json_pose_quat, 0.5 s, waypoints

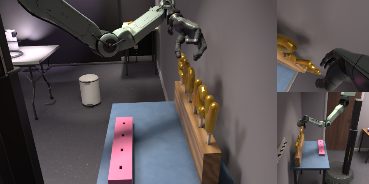R 599 314 402, -4 -75 -66, 100 -5 -1, 47, tips 20 23 149, 30 89 150, 8 90 150, -13 48 80. Base. Camera 701 -693 670, -27 88 -39, 96 28 -4
{"arm": {"position": [0.599, 0.314, 0.402], "rotation": [0.283, 0.659, 0.628, -0.302], "gripper": 0.047, "thumb": [0.020, 0.023, 0.149], "index": [0.030, 0.089, 0.150], "middle": [0.008, 0.090, 0.150], "ring": [-0.013, 0.048, 0.080]}, "base": [0.000, 0.000, 0.000]}

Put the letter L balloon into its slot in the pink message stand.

{"arm": {"position": [0.651, 0.312, 0.306], "rotation": [0.281, 0.658, 0.630, -0.301], "gripper": 0.048, "thumb": [0.020, 0.024, 0.149], "index": [0.031, 0.089, 0.150], "middle": [0.008, 0.089, 0.150], "ring": [-0.014, 0.048, 0.080]}}
